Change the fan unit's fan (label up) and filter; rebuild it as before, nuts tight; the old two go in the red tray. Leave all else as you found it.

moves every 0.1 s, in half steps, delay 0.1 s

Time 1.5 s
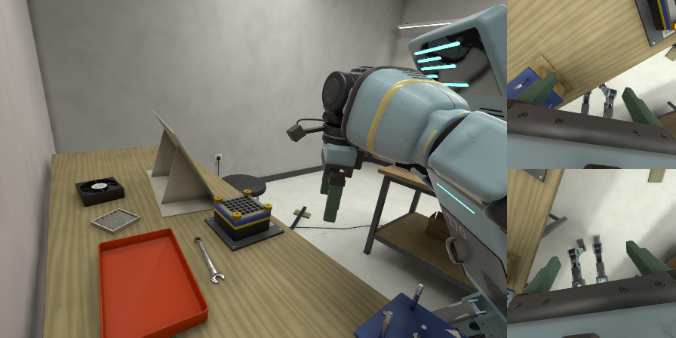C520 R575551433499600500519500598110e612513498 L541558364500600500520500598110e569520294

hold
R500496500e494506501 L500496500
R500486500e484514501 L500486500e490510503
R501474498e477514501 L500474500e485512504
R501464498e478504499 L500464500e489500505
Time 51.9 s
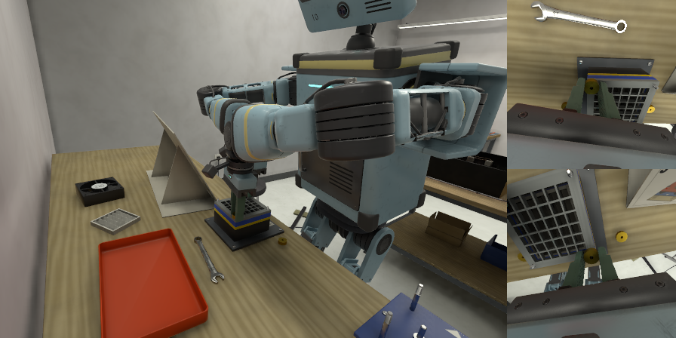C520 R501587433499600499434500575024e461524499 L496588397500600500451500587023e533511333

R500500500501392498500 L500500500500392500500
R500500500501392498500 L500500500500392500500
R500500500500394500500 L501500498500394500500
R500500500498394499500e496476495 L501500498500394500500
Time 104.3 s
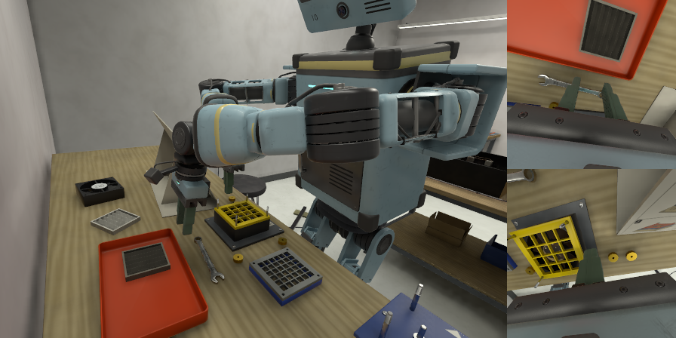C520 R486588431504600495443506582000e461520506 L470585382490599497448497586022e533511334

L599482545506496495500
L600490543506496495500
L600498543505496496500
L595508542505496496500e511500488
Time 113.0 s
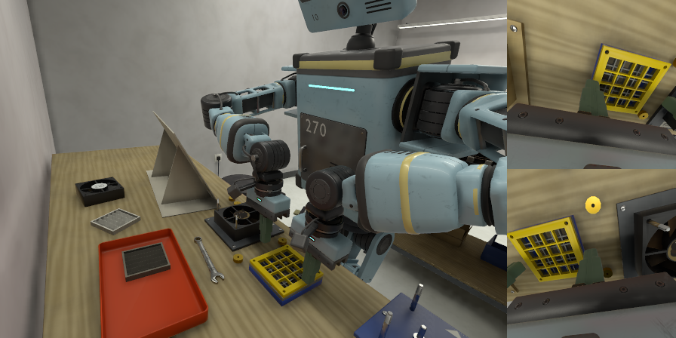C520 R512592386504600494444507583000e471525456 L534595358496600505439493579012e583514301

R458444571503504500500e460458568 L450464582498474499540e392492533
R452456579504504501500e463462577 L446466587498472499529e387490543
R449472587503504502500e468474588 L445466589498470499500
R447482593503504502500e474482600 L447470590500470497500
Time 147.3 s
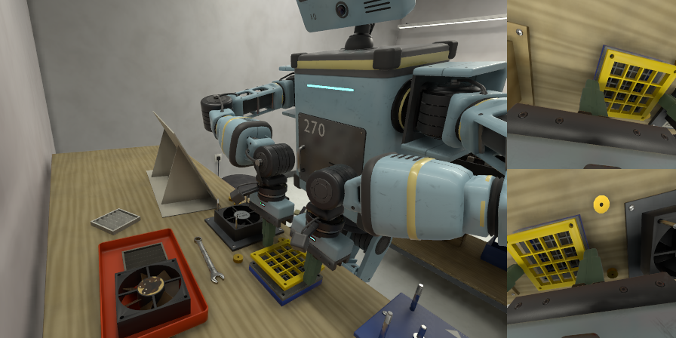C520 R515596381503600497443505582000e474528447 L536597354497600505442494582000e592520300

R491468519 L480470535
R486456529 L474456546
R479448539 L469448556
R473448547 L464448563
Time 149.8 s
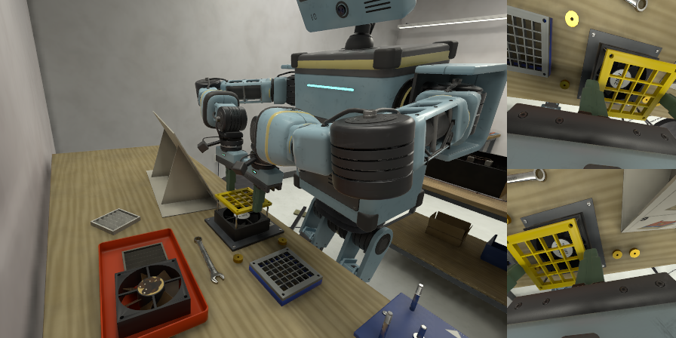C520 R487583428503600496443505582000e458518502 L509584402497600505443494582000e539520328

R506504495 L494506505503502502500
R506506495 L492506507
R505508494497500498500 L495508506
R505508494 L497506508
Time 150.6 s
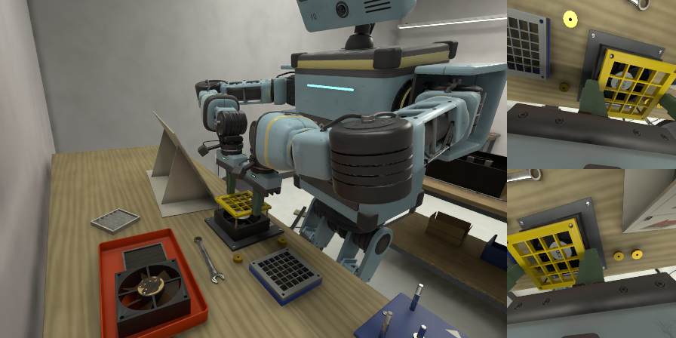C520 R488586429503600496444505583000e459519502 L508587402497600505444494583000e539521328

R506508495 L497508508
R506520495 L497520508
R506532495 L497530508
R508538493 L494534508
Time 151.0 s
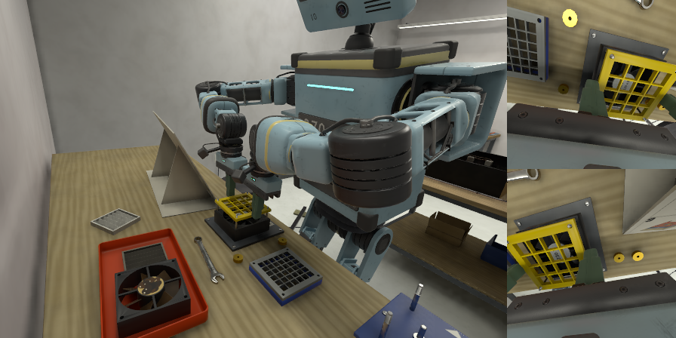C520 R487588429503600496444505583000e459520502 L509590402497600505444494582000e539523328

R508542493 L494530508
R508524493 L495518506
hold
R505500496
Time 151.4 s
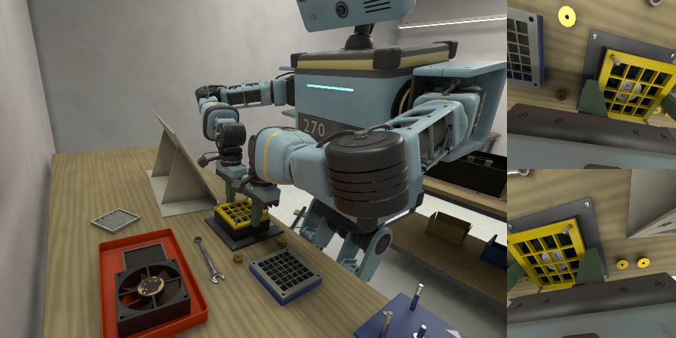C520 R488595428503600496444505583000e459524501 L508595402497600505444494582000e539526329

hold
hold
R505504494497498498500
R505506494 L497500508
R505504494
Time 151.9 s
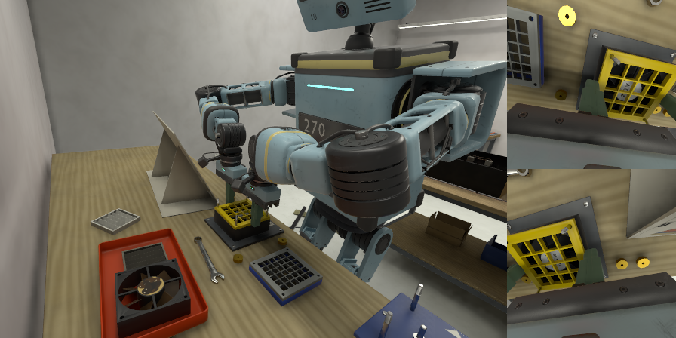C520 R488595429503600496444505582000e459524502 L509595402497600505444494582000e540526329

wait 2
L498500506502500501500
R502502497 L498500503
R500502500 L501500498
R496502505 L504500495503500502500
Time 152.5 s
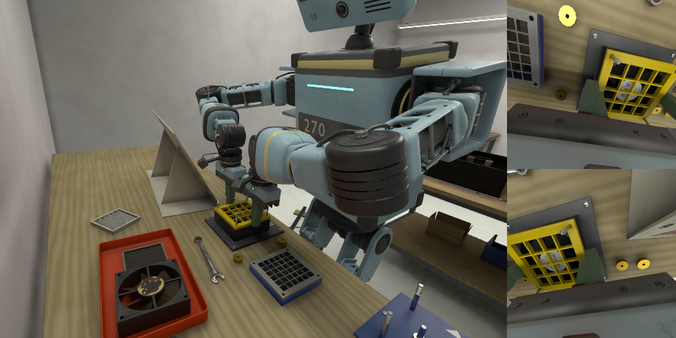C520 R487596429503600495443506582000e460525502 L509595402497600505444494582000e540526329

R495502506 L505500494
R498500506 L504500495
hold
hold
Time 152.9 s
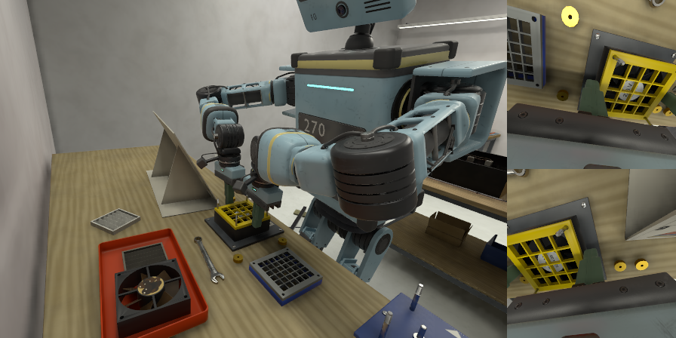C520 R487596430504600494443507582000e460525504 L509595401496600506444492582000e541526327

hold
R498492499 L501492498
R499482502e496484499 L501482498
R498462503 L497464498498504499500
R495446506 L492452494498510499540
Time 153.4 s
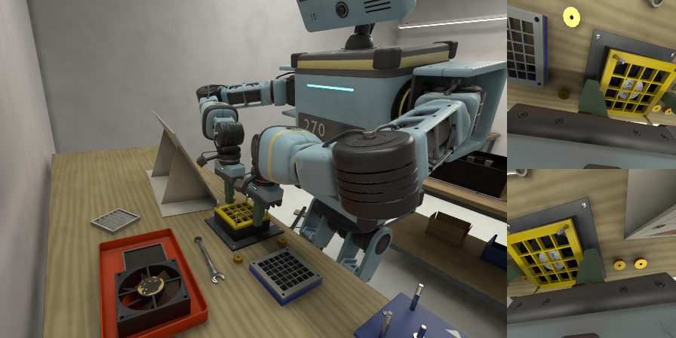C520 R487594430504600494443507582000e459523504 L510594401496600506444492582000e541525327

R486438522 L478448479498518499540
R477442542 L463456463498524499540
R462452562 L445472447497528498540
R453464575 L432488433497530498540
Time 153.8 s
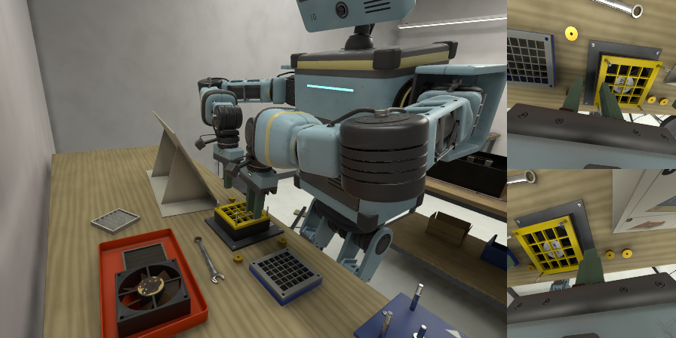C520 R483580436504600494443507582000e461515516 L503582395497600505457494590044e542517324

R453476577 L424498425497530498540
R459482567e532480575 L422504423496530499539
R471488546 L423510422497530500500
R483492527 L425516423497530500500
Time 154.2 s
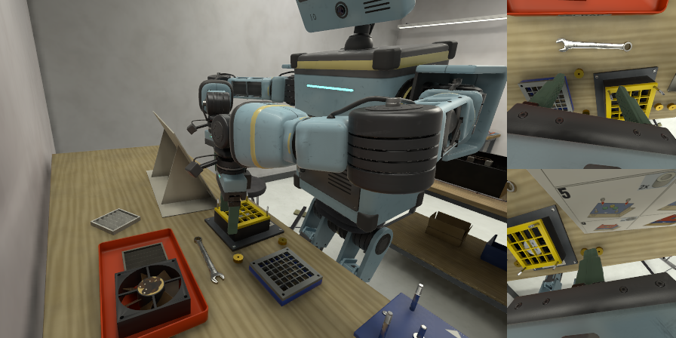C520 R474575451504600494443507582000e466512530 L489582381500600503475497597094e542516324

R491498513 L430524429496528499500
L438522440494526501500
L453518456497520500500
L471512472499512502500
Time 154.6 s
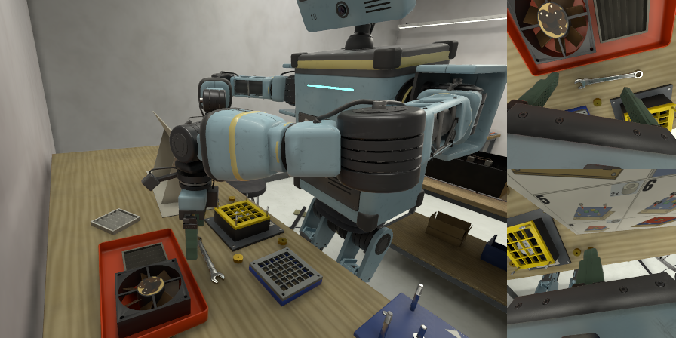C520 R472574454504600494443507582000e468511534 L474586365501600501496499600104e539517327

L485506487499506502500
hold
hold
hold
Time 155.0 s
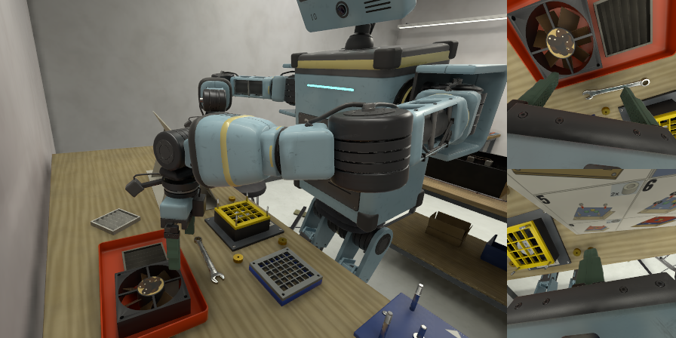C520 R472574454504600495443507582000e468511534 L470588361500600500502500600104e538518329

B501499496
B505498485
B510495470
B514492455
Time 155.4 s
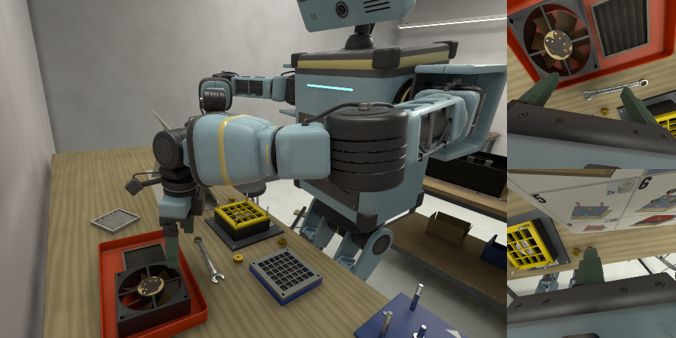C520 R472574456504600495445507583000e469511536 L468588363500600500503500600104e535518329

B518490443
B521488434
B522487430
B522488431
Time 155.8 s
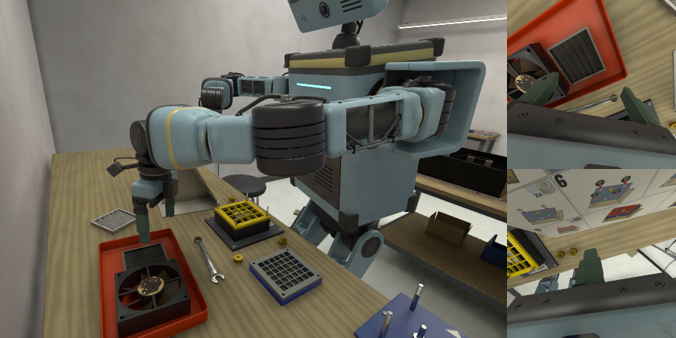C520 R467574473503600494459507591000e477511552 L448588382500600500520500598104e509518337

B520489435
B518490442
B514492454
B510494468
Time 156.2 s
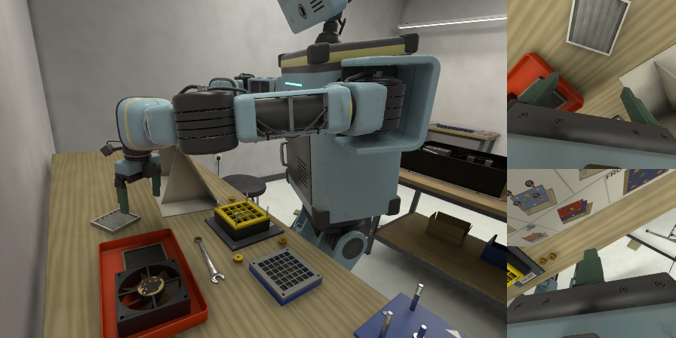C520 R465574494502600493478507597000e491511570 L428588409500600500539500592104e480518353

B505497483
hold
hold
hold
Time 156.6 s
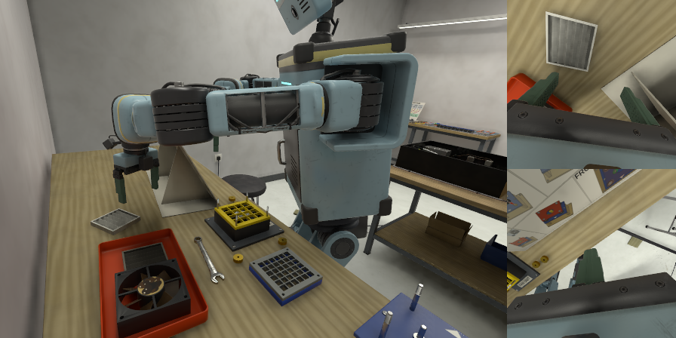C520 R466574502501600493484507599000e496511575 L423588418500600500545500590104e471518359

R500500500
hold
hold
hold
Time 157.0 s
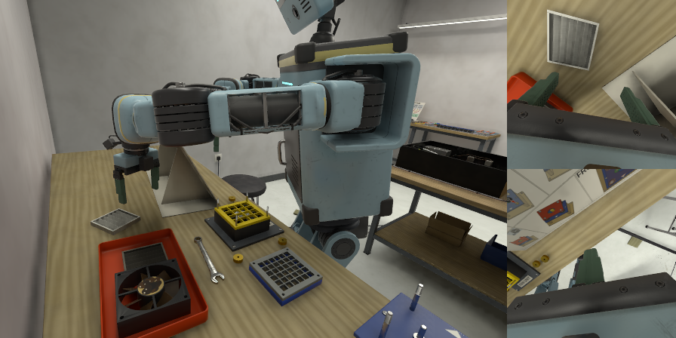C520 R466574501501600493484507598000e496511575 L424588418500600500544500590104e471518359

L498500499
L492506497
L485514494
L469528488
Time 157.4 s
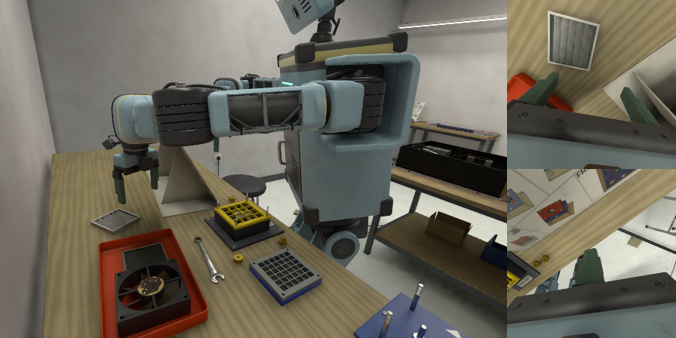C520 R466574501501600493484507598000e496511575 L423588418500600500544500590104e471518359

L456538483
L447542481
L449538482502498501500
L463528486
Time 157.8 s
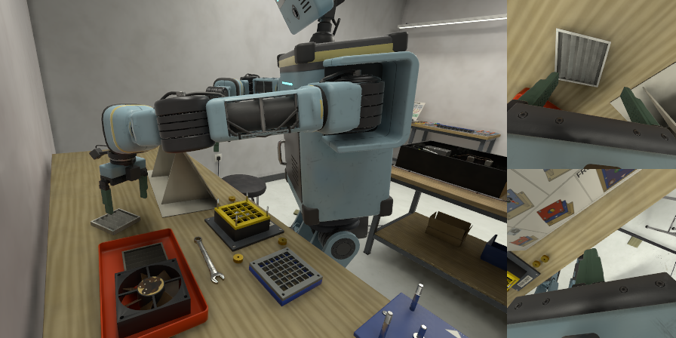C520 R466574501501600493484507598000e496511575 L414596414501600500544500590104e471523365

L477518491
L490508497
L498502499499500502500
L500500500
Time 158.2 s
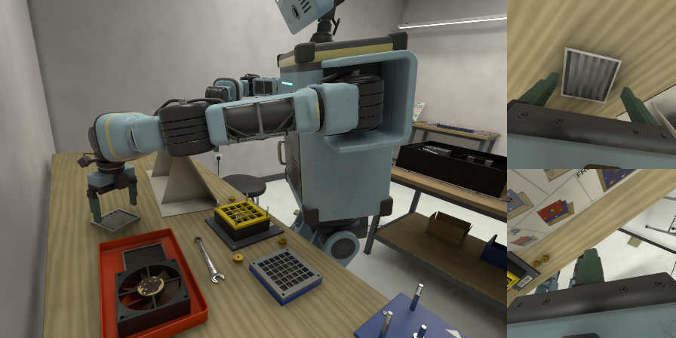C520 R466574501501600493484507598000e496511575 L409600412501600501544499590104e470526370

hold
hold
L500504497
L498508496
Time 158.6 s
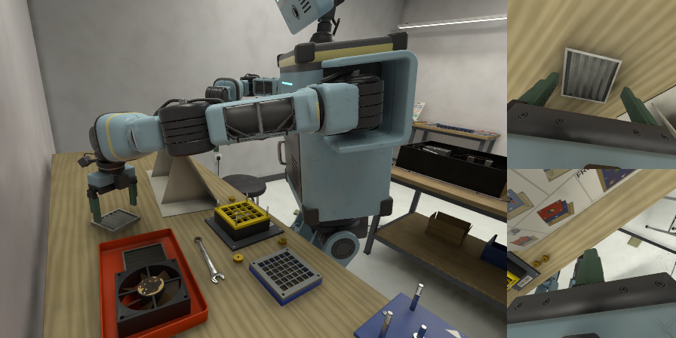C520 R466574501501600493484507598000e496511575 L409600412500600500544500590104e470526370

L498514493
L498520496
L498524496
L498524499
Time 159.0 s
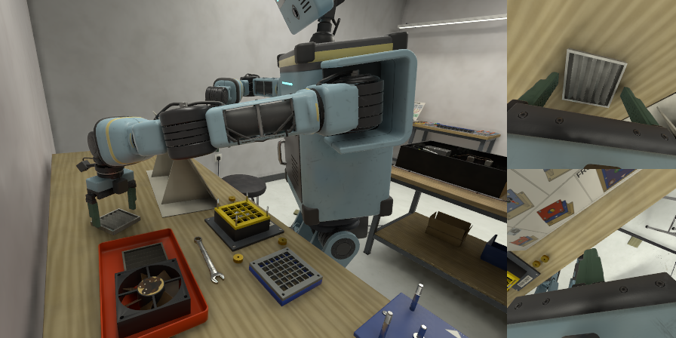C520 R466574501501600493484507598000e496511575 L408604411500600500544500590104e471527371

L498516499
L500510500
hold
hold
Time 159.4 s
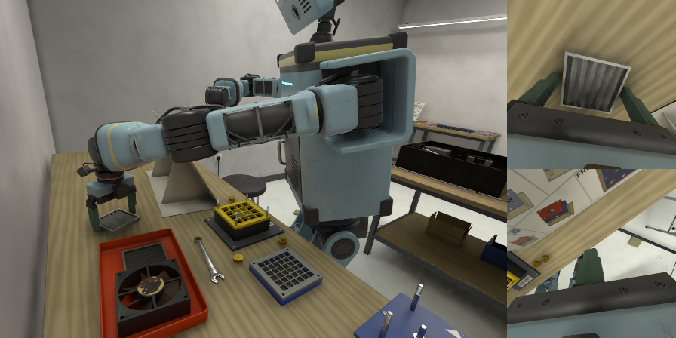C520 R466574501501600493484507598000e496511575 L408607411500600500544500590104e471529372

L500500500500500500485
hold
hold
L500500500500500500497
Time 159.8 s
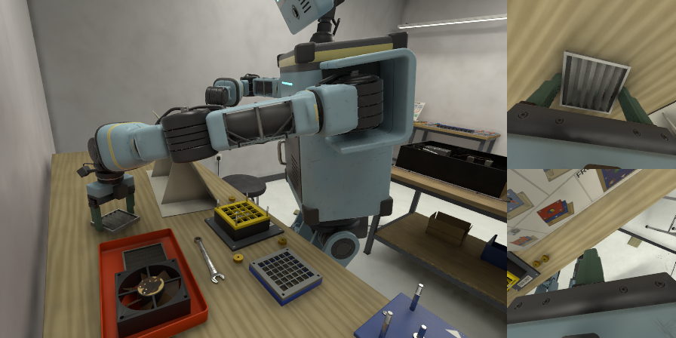C520 R466574501501600493484507598000e496511575 L408607411500600500544500590091e471529372

hold
L500500500500500500497
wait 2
L500494500
L500486500
L500472500
L503460500
L502448501
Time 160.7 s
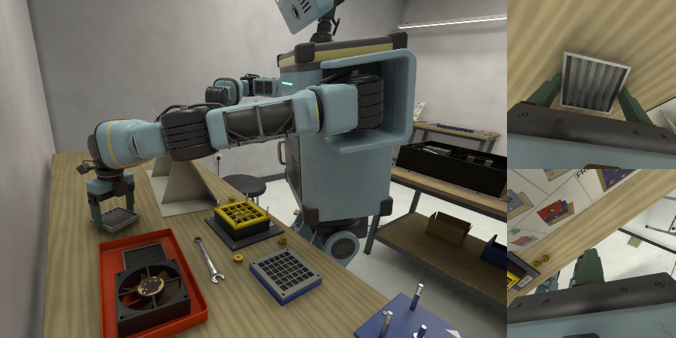C520 R466574501501600493484507598000e496511575 L408604411500600500544500590091e471528371

L502444501
L500444500
L502450501
L500460500
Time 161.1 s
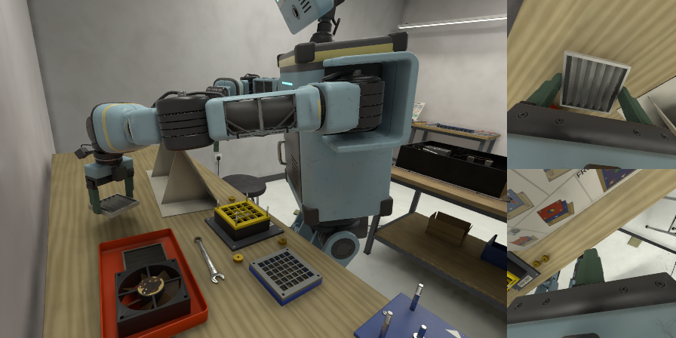C520 R466574501501600493484507598000e496511575 L408592411500600500544500590091e470521367

L500474500
L500488500
hold
hold
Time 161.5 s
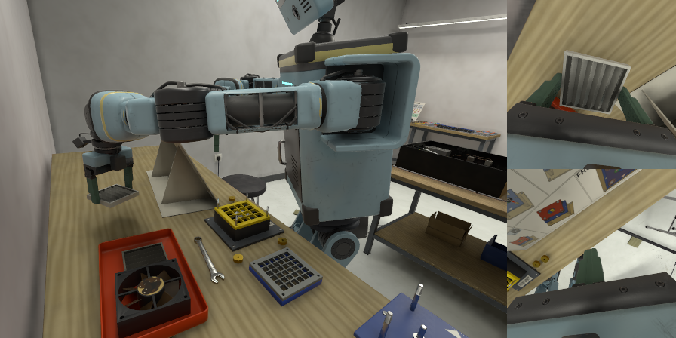C520 R466574501501600493484507598000e496511575 L408586411500600500544500590091e470518366

B500500501
B497501508
B492504522
B487507538
B483509551
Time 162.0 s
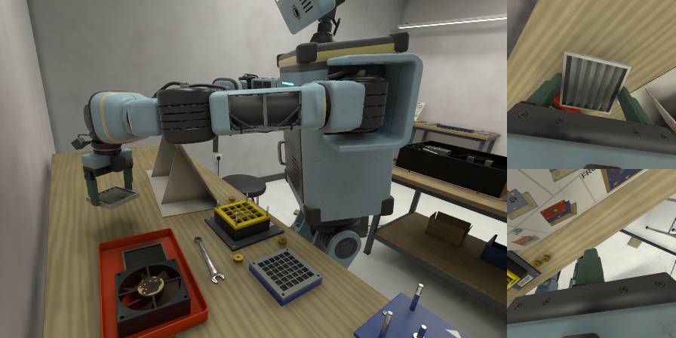C520 R465574498502600493481507598000e494511572 L410587407500600500541500591091e474518363

B479510561
B476510568
B476510570
B477510568
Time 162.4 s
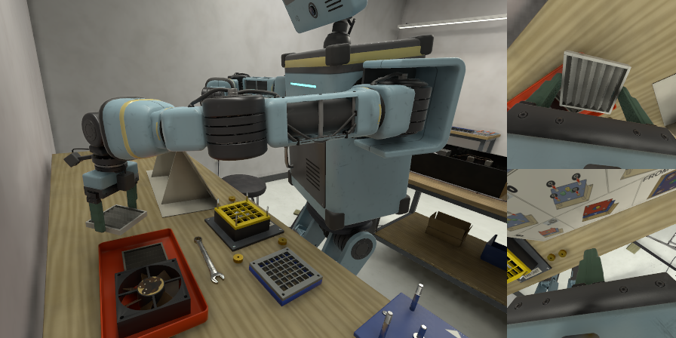C520 R467574475503600494462507592000e478511551 L432587374500600500521500598091e506518343

B479510562
L499500502 B482509553
B486507540
B491504526
